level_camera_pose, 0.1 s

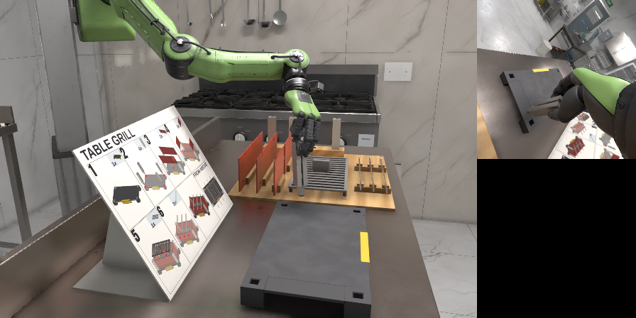R 139 274 944, -23 96 -18, 29 -10 -95, 21, tips 16 27 124, 24 63 125, 7 62 125, -10 41 58. Base. Camera 1318, -1 30 95, 100 2 0
R535569486477596482529490405021t500500500i500500500m500500500r500500500 B500500500

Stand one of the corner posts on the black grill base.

R531569485472596494505495400006t501520494i499490497m499491497
